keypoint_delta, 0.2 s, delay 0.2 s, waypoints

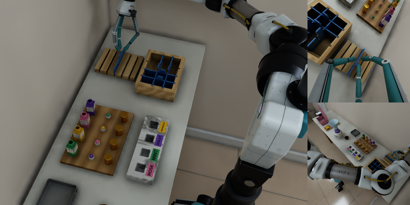R -88 1087 1136, -14 90 -42, -98 -6 19, 20, tips 0 -17 199, 14 8 199, -14 8 199. Base. Camera 1202, 4 79 61, 100 -5 0

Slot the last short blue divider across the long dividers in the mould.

R489518511507495490500500500t500500500i500501500m500500500 B500501500
